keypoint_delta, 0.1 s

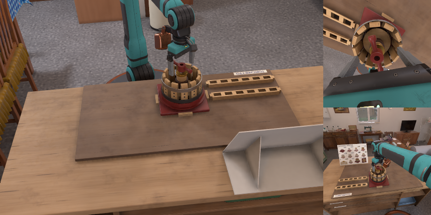R 45 862 1227, 0 100 0, -72 0 -69, 110. Camera 1049, -3 66 75, 100 4 0

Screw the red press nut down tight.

R498500505500500500501500499
